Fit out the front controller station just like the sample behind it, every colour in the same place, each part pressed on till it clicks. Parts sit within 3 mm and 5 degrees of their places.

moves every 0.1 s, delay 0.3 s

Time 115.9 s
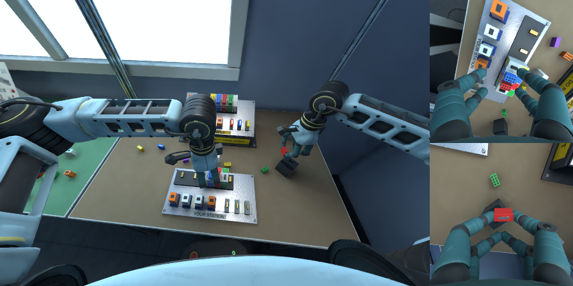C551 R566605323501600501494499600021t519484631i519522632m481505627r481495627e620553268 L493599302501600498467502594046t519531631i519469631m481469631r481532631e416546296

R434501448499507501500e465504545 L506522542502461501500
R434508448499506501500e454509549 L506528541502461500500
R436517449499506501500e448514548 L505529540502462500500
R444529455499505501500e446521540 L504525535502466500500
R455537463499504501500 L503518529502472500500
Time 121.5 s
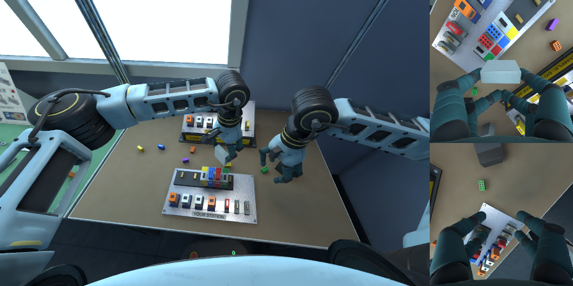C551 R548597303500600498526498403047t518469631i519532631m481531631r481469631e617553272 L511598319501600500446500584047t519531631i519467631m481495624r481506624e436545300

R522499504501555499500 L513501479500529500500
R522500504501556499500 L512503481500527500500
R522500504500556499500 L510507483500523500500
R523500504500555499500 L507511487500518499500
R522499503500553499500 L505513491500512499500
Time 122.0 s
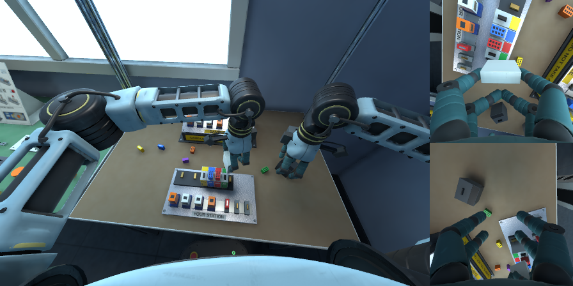C551 R558597306499600500445499416047t518469631i519532631m481531631r481469631e621552263 L517598310500600500488500599047t519531631i519467631m481495624r481506624e441546300

R520499503500549499500 L502513494
R514499502500537500500 L501510497500503500500
R509499501500524500500 L499506498
R503499500500512500500 L499503499
R501499499
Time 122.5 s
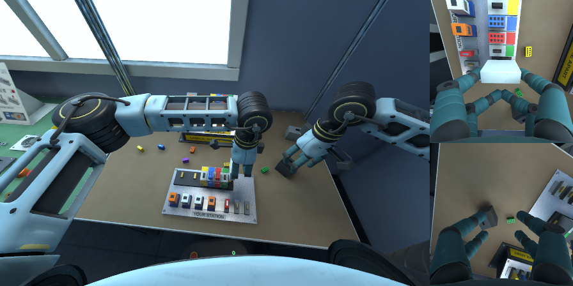C551 R567597308500600500402500481047t518469631i519532631m481531631r481469631e624551256 L519603306501600500510500600047t519531631i519467631m481495624r481506624e443548300

hold
hold
hold
L500499500
L501500501499500500500
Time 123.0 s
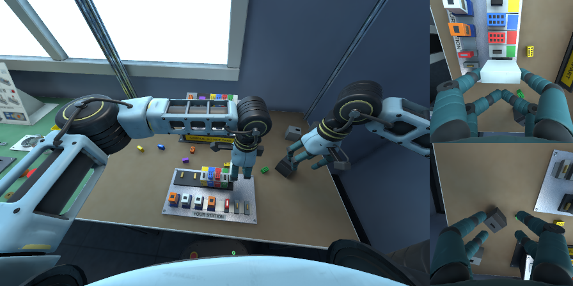C551 R569597308499600500400499496047t518469631i519532631m481531631r481469631e624551255 L519604306500600499511501599047t519531631i519467631m481495624r481506624e443549300

L501507501
L500515500
L498523499
L496527499
L496527499
L497524499
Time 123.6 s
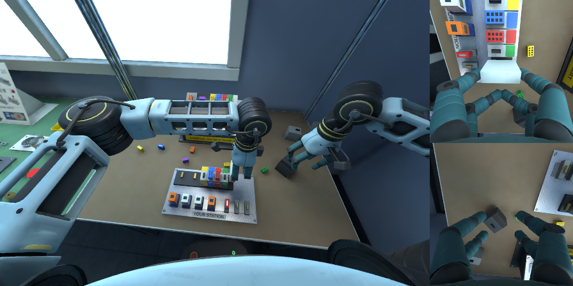C551 R569597308500600500400500496047t518469631i519532631m481531631r481469631e624551255 L520608306500600498511502599047t519531631i519467631m481495624r481506624e443551300

L498519499
L499514499
L499512499
L499511499
L499511499
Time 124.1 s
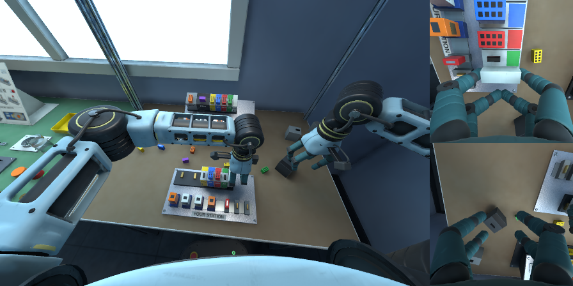C551 R569597308500600500400500496047t518469631i519532631m481531631r481469631e624551255 L519618306500600498511502599047t519531631i519467631m481495624r481506624e443556300

L499511499
hold
hold
L499502499
L499498499
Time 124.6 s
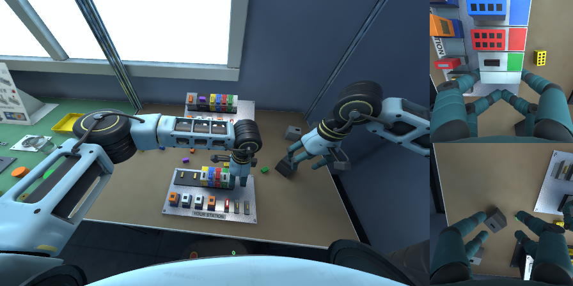C551 R569597308500600500400500496047t518469631i519532631m481531631r481469631e624551256 L519621307500600499511501599047t519530630i519467631m481495624r481506624e444557300

L499497499
hold
hold
L499499499t500477493i500536487m500511494r500489494
Lt500492499i500513498m500504498r500496498
R499497499 Lt500501500i500499500m500499500r500501500
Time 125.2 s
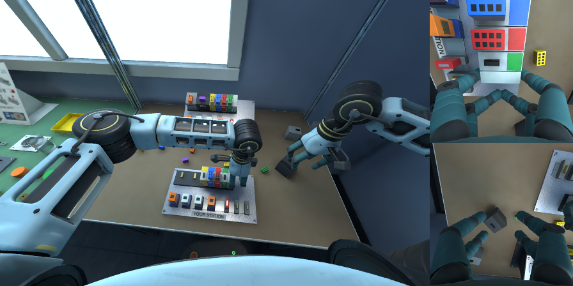C551 R569597308500600500400500496047t518469631i519532631m481531631r481469631e624551255 L519621306500600498511502599047t519530630i519467631m481495624r481506624e443556300

R499494499 Lt500503500i500497500m500497500r500503500
R498492499 L499495499t500505500i500495500m500495501r500505501
R497491499 L498488499t500515500i500486499m500473505r500527505
R492493501 L495472502500498500500m500470506r500529506
R485496505 L488457506500494500500t500506501i500494500m500473505r500527505
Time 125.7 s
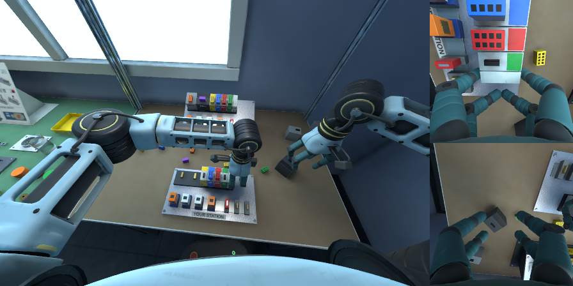C551 R569596308499600500400499496047t518469631i519532631m481531631r481469631e624550256 L519621307500600498511502599054t519534631i519464631m481492625r481509625e443556300

R474499509 L471449516500486500500t500498500i500502500m500483502r500516502
R464501513 L454449525500479500500r500509500
R455505517e479501547 L440462534500473500500m500495500
R450510518e473499549 L433476537500469501500
R449517519e471503546 L431489539500468501500
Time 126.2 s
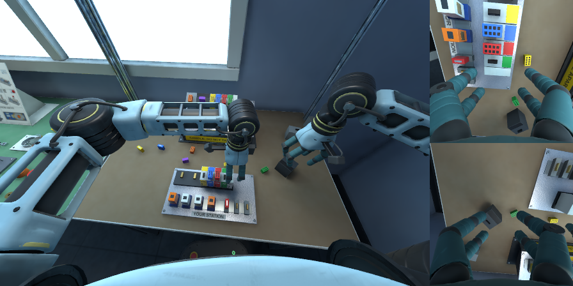C551 R561594311500600500400500496047t518469631i519532631m481531631r481469631e620552265 L511604312501600499497501600071t519543631i519456631m481461631r481539631e434549300

R449525519501500500500 L431496539500467501500r500501500
R449531519 L430500540500467501500
R449535518 L430504539500467501500
R449537518 L430514539500467501500
R450537518 L430525539500467501500
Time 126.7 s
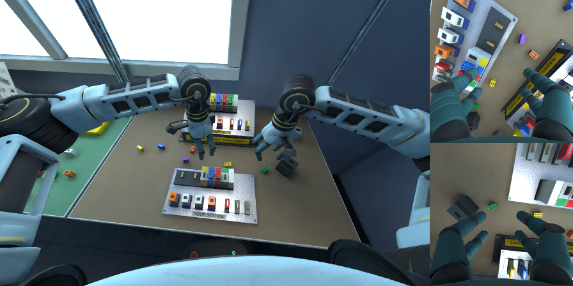C551 R540602320500600499400500496047t518469631i519532631m481531631r481469631e608554285 L483597329502600500452501588069t519542631i519457631m481459631r481542631e414546295

R452537518 L430538539500467502500
R457536516 L432547539501468502500
R466532512 L439551535501471502500
R477525508 L448548529501476501500
R488517504 L465537518501484501500
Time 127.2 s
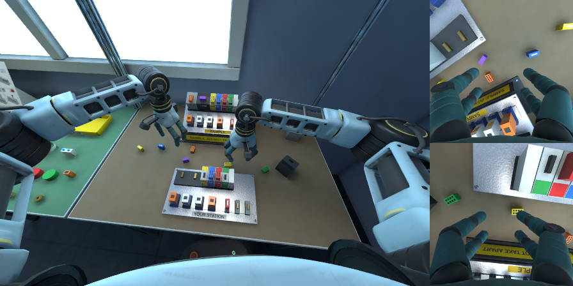C551 R520618328501600499400501496047t518469631i519532631m481531631r481469631e590562298 L453609347501600499416501554068t519542631i519457631m481459631r481542631e403551289

R496510502 L482523509502491501500
R499504500 L494511503
R501501499
L500501499
hold
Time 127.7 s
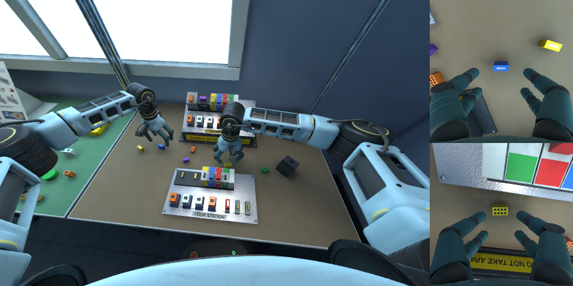C551 R513626331500600500400500496047t518469631i519532631m481531631r481469631e584565301 L439624355500600500406500533068t519542631i519457631m481459631r481542631e402557288

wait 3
L501499499
R501499499 L502499499
hold
hold
R501500499
hold
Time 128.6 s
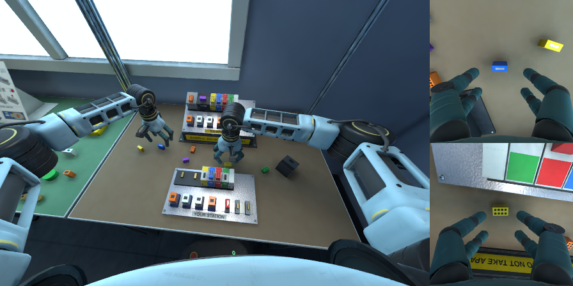C551 R513626331500600500400500496047t518469631i519532631m481531631r481469631e584565300 L439624355500600500406500533068t519542631i519457631m481459631r481542631e402557288

hold
R501506499 L501506498t500489500i500512500m500510500r500489500
R501512500 L502512498t500493500i500511500
R501517500 L502517498t500496500i500504500m500504500r500496500
R501516500 L501518499499500500500t500496500i500505500m500505500r500495500
R501511499 L500512499t500488498i500516497m500516497r500485497
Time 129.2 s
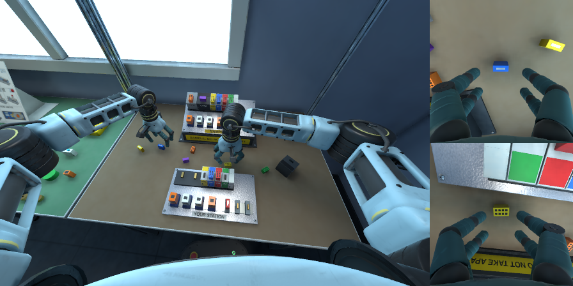C551 R514627331500600500400500496047t518469631i519532631m481531631r481469631e584566300 L439626355500600500406500533055t519535631i519464631m481464631r481536631e403558289

R500506498 L500506499t500496500i500503500m500503500r500497500
Lt500491498i500514497m500514497r500486497
Lt500504501i500495501m500495501r500505501
Li500495501m500495501
hold
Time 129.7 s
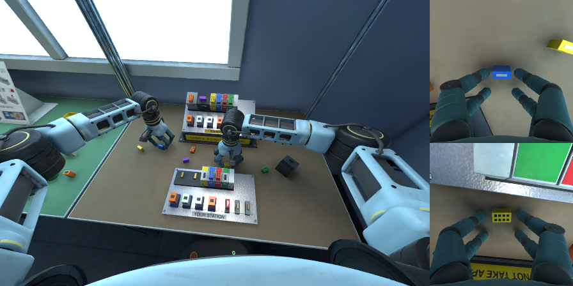C551 R514632331500600500400500496047t518469631i519532631m481531631r481469631e583568300 L440631355500600499406500533038t519528630i519474630m481474630r481526630e404560289

Rt500506500i500494500m500494500r500506500
R500498500t500512500i500488500m500488500r500512500
Rt500512500i500488500m500488500
Rt500512500i500487500m500488500r500512500
Rt500508500i500491500m500491500r500509500
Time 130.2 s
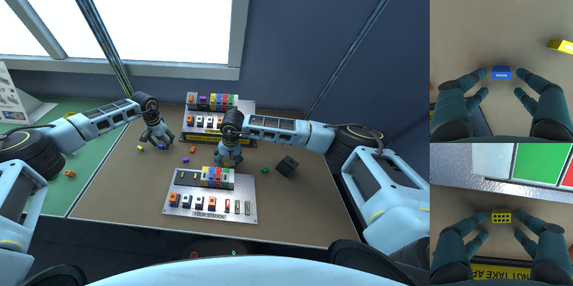C551 R514632331500600500400500496038t518474631i519527632m481527631r481473631e583568300 L440631355500600499406500533046t519531631i519469631m481469631r481530631e404560289

Rt500509496i500485494m500487495r500513495
R500499499t500517491i500470485m500476487r500524487
R500496499t500524487i500461476m500469480r500530480
R500489499500499500500m500477485r500523485
R499474497500497500500t500526488i500461476m500478486r500522486
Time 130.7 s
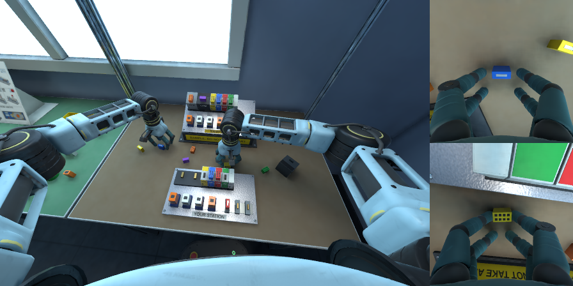C551 R514632331500600500400500496022t518482631i519520632m481508627r481492627e583568300 L440631355500600499406500533046t519531631i519469631m481469631r481531631e404560289

R496459495500493500500e499480505
R488446488500482500500
R479440481500469499500
R471439474500458499500
R467442471500451499500
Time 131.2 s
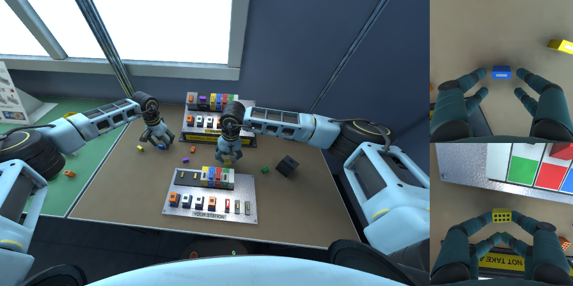C551 R512620330500600500401500488021t518482630i519519631m481505626r481495626e583562301 L439631355500600499406500533046t519531631i519469631m481469631r481531631e404560289

R465455468499448500500
R464470468499446500500
R464490468499447500500
R466507469499449500500
R472523473499457500500
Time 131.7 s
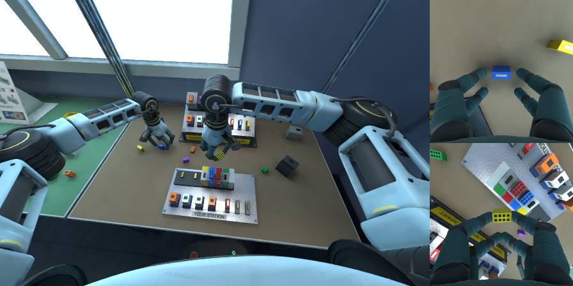C551 R498598318500600500432500426021t518482630i519519631m481505626r481495626e573553306 L440631355500600499406500533046t519531631i519469631m481469631r481531631e404560289

R478531479500466500500
R488529487500480500500
R494520493500490501500
R499510497
hold
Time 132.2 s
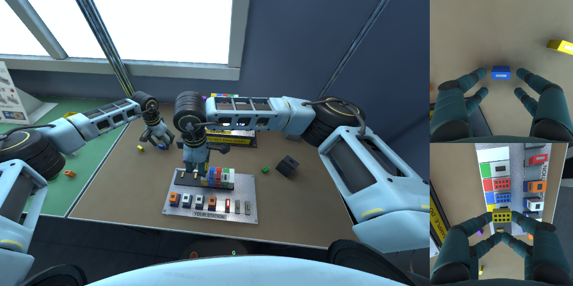C551 R486606308501600500487500401021t518482630i519519631m481505626r481495626e562556307 L440631355500600499406500533046t519531631i519469631m481469631r481531631e404560289

hold
hold
R502502500499501500500
R502505500497502500500
R502508500
R501509500
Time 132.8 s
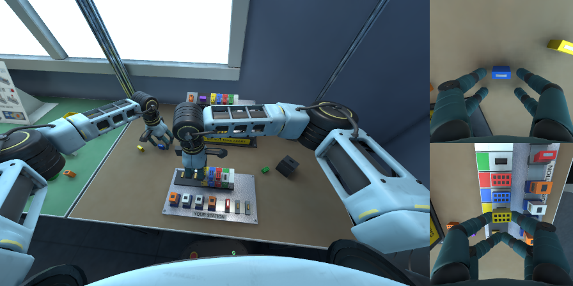C551 R486609307500600500489500401021t518482630i519519631m481505626r481495626e562557307 L440631355500600499406500533046t519531631i519469631m481469631r481531631e404560289

R501511499
R501511499
R501510499
R501508500
hold
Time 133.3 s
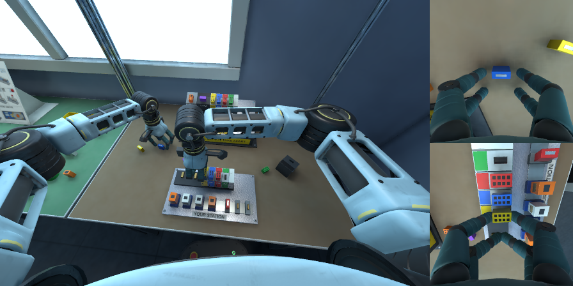C551 R486613308500600497488497401021t518482630i519519631m481505626r481495626e562560307 L440631355500600499406500533046t519531631i519469631m481469631r481531631e404560289

hold
R501502499500500500500t501525489
R501498499
R501497499
hold
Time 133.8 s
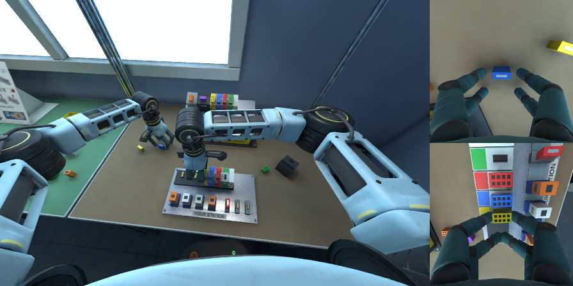C551 R486614308501600497487497401021t518483630i519520631m481505626r481495626e562560307 L440631355500600500406500533046t519531631i519469631m481469631r481531631e404561290

hold
R501499499t500520492i500469485m500483490r500517490 Lt500494500i500506500m500506500r500494500
Rt500507497i500489496m500494497r500506497 L502499499t500488500i500512500m500512500r500488500
Rt500499500i500501500m500501500r500499500 L502499499t500488500i500512500m500512500
Rt500497500i500503500m500503500r500497500 Lt500488500i500512500m500512500r500488500
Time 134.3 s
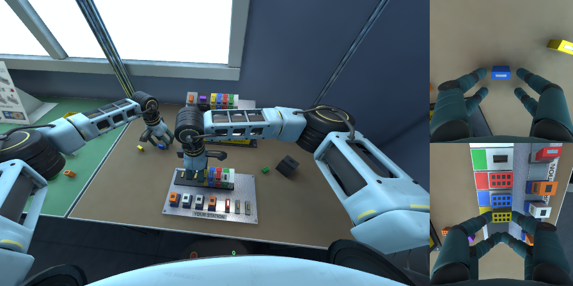C551 R486613308501600497488497401021t519482630i519520631m481505626r481495626e562560307 L440631355500600499406500533046t519531631i519469631m481469631r481531631e404560289

R501496499t500495500i500505500m500505500r500495500 Lt500494500i500506500m500506500r500494500
R502492499t500482500i500516499m500522503r500478503 L501498498t500491496i500515494m500513495r500487495
R507482500500496500500t500475500i500523499m500532504r500468504 L501494498t500482491i500530485m500525487r500476487
R514474501500490500500t500481501i500518500m500530504r500470504 L502487498501501500500t500476487i500539476m500532479r500469480
R528473504500479500500m500521502r500479502 L509471492501504500500i500537478m500524484r500477485
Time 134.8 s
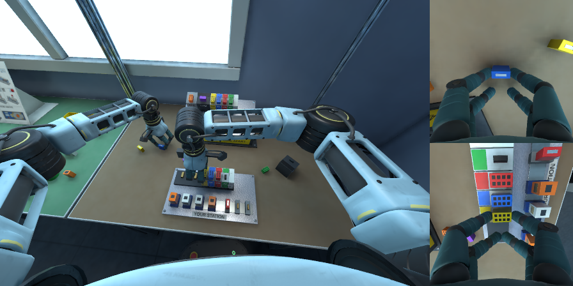C551 R486612308501600497488497401030t519478630i519524631m481509626r481491626e562559307 L440631355500600499406500533024t519519632i519479632m481484631r481516631e404560289

R540478506500469500500 L519455484500508500500t500474488i500539477m500522486r500478487e493480497
R552487508500461500500 L534442471500515500500e494473499
R557494508500457500500m500503500r500497500 L548437459499521500500
R559499509500455500500 L557443451499526500500
R560500509501455499500 L561453447499528500500
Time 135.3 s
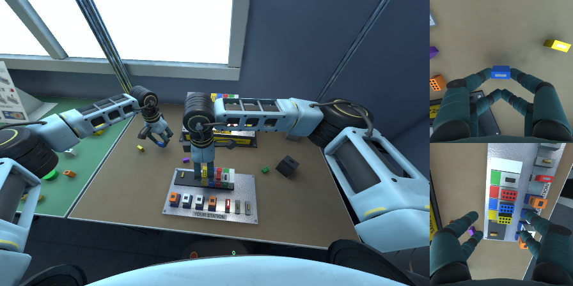C551 R496603309501600498514498401071t519456631i519544631m481542631r481458631e574555305 L444620352500600501408500538021t519518630i519480631m481495626r481505626e401554288

R560500509501454499500 L562471446499529500500
R559500509500454499500 L562485446499529500500
R559500509500454500500 L563495446498529500500
R559500509500455500500 L562499446498529500500
R559500509500455500500e539495462 L562500446499529500500
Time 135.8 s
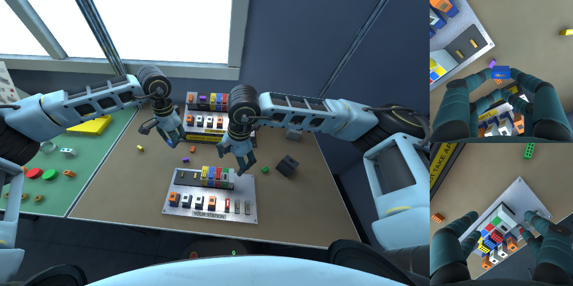C551 R521602314501600500573499432071t519456631i519544631m481544631r481456631e597554295 L468599331500600501429499570021t519518630i519480631m481495626r481505626e404546290

R558500509500455500500e535494461 L562500446499529500500
R558500509500455500500 L562502446499529499500
R558503508500455500500 L562508446499529499500
R557511508500455500500 L562520446499528499500
R555519508500457499500 L560534447499527499500
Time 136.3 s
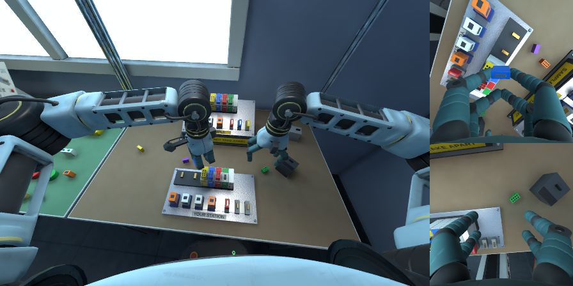C551 R546603318500600500600500493072t519456631i519544631m481544631r481456631e614553278 L494599308499600501465499594021t519518630i519480631m481495626r481505626e421546298

R547526507500463499500 L551543454499524499500
R536528506500471499500 L540545463499519499500
R521523503500482499500 L524536477500512499500
R509514501501490499500 L511523488
R502506500 L503511495
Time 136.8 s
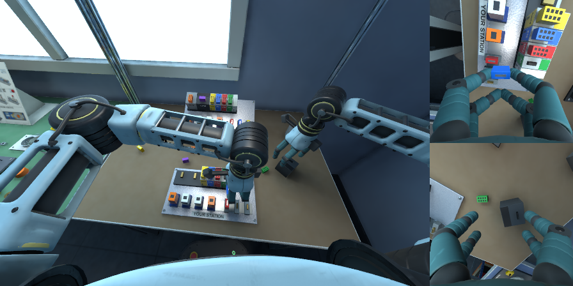C551 R568608321499600500587500549072t519456631i519544631m481544631r481456631e620553265 L517609289498600500501500600021t519518630i519480631m481495626r481505626e442550300

hold
hold
hold
hold
L499500499
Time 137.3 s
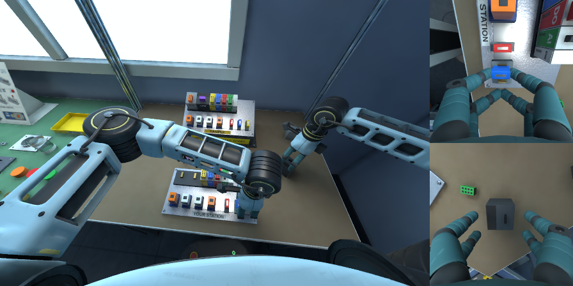C551 R574615322500600500577500563072t519456631i519544631m481544631r481456631e622554263 L523619283499600500511500599021t519518630i519480631m481495626r481505626e450555299

R498499499 L498500499
R497499499 L497501499
Lt499475489i500540476m500523485r500479486
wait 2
R499501498500501500500 L500501501498500500500
R499504498 L500503502497500500500
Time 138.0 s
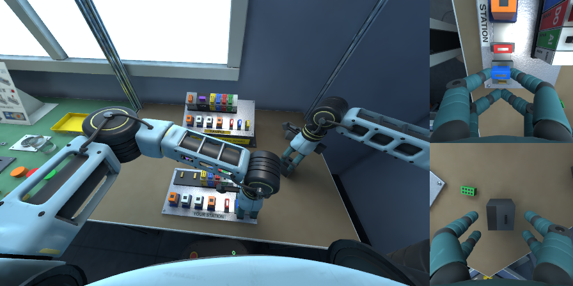C551 R573615322500600500577500563072t519456631i519544631m481544631r481456631e621554263 L523620283499600500511500599021t519518630i519481631m481495626r481505626e449555299

R499511498 L500507502497500500500
R499517498 L500509501
R499522499 L500511500
R500522499 L499511499
R499517499 L499511499
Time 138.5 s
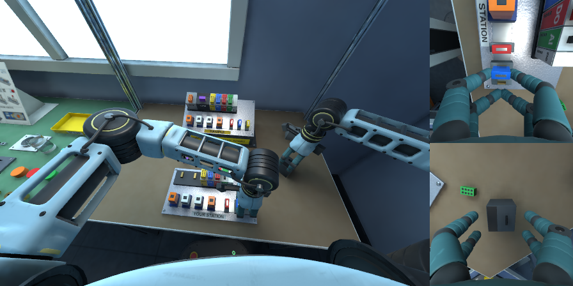C551 R573617322500600500578500563072t519456631i519544631m481544631r481456631e621555263 L523621283499600497511503599021t518518630i519481631m481495626r481505626e449557299

R500511499500500500500 L499511499
hold
hold
L499502499t501474488i500539477
L499497499
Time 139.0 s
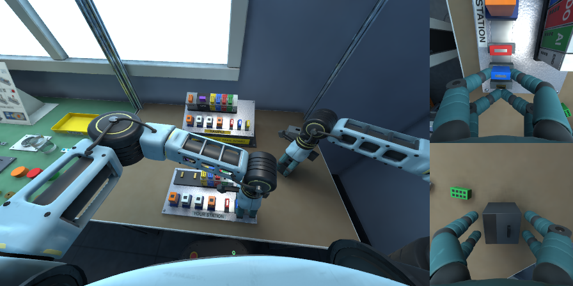C551 R574625322500600500578500563072t519456631i519544631m481544631r481456631e621556264 L523625284499600497511503599021t518518630i519481631m481495626r481505626e450558299

L499497499
hold
L499498499
hold
hold
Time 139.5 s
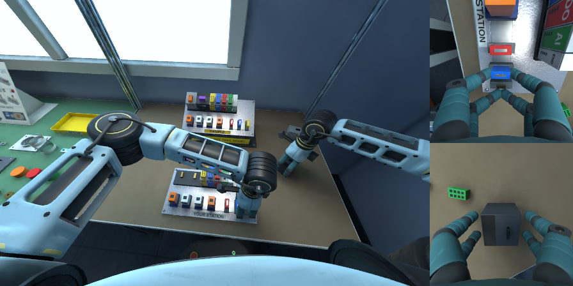C551 R573625322500600500578500563072t519456631i519544631m481544631r481456631e621556264 L523624283499600497512503599021t519518630i519480631m481495626r481505626e449557299

R498499499t500505500i500495500m500494500r500506500 Lt500480492i500531485m500518490r500483490
Rt500512500i500489500m500488500r500512500 L499499499t500493498i500511496m500506497r500494497
Ri500489500m500488500r500512500 Lt500501500i500499500m500499500r500501500
R499498500t500512500i500489500m500488500r500512500 Lt500503500i500497500m500497500r500503500
R499495499t500512500i500488500m500488500r500512500 L499494499t500505500i500495500m500495500r500505500
R498488499500501500500t500505499i500493499m500493499r500507499 L496486501t500514500i500488499m500482502r500518503
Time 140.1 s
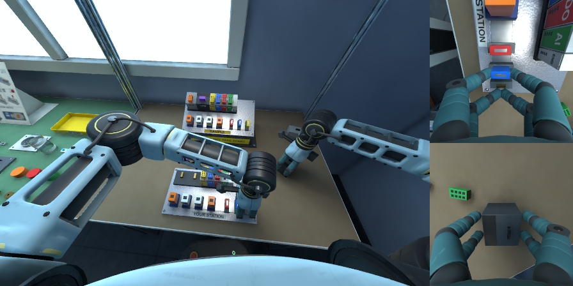C551 R573625322500600500578500563055t519465631i519536631m481536631r481465631e621556264 L523624283499600497512503599024t519519631i519479631m481494627r481506627e449557299

R491473498500506500500t500514496i500476494m500476494r500522494 L486469507500497500500t500512500i500490499m500480503r500520504
R480458497500514500500t500524491i500461485m500462485r500536486 L472453516500492500500t500507500i500494499m500482503r500518503
R461445495500527500500t500527490i500458482m500458482r500540483e491489522 L455444527500487500500i500499500m500489502r500512502
R444439493500539500500e484488534 L440445536500483500500
R432437491500547500500i500459483e474489546 L431459542500481501500m500497501
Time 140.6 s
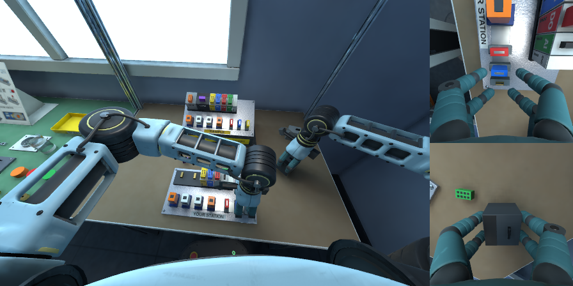C551 R571618322500600500582500557048t519469631i519533632m481533631r481469631e620555264 L519615286500600497508503600048t519532631i519468631m481475630r481524630e444553300

R427441490499551500500e466488553 L427474544500479501500
R425454489499553500500e457488554 L427488544500479501500
R425468489499554500500e452487552 L428496544501479501500m500499500
R425483489500554500500 L428499544501479501500r500501500
R425492489500553500500 L427500544501479501500
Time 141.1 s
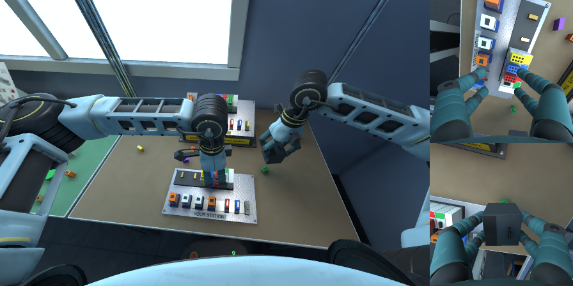C551 R544593319500600500600500494047t519470630i519533631m481532631r481469631e610550283 L492599304501600497480503598046t519531631i519469631m481470631r481530631e416546296

R425497488500553500500 L427500544501479501500
R425499488500553500500 L427501544501479502500
R425500488500554501500 L427502544501479502500
R426502489501553501500 L427506544501479502500
R429509490501551501500 L428518544501479501500
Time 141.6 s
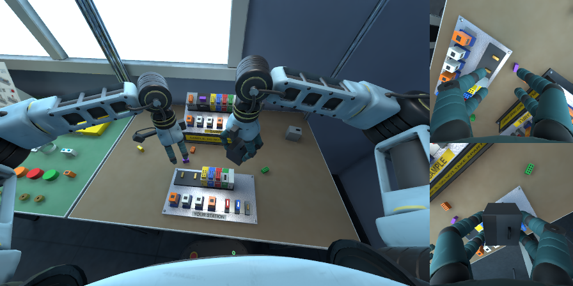C551 R512589315501600499565499424047t519470630i519533631m481532631r481469631e586546301 L462599324502600498451502587046t519531631i519469631m481469631r481531631e396547284

R436519491501546501500 L428530544502479501500
R452530493501535501500 L430539543502479502500
R471535495500522501500 L435539540501481502500
R487530497 L451528530501485502500
R497521498500504502500 L469515519501490502500
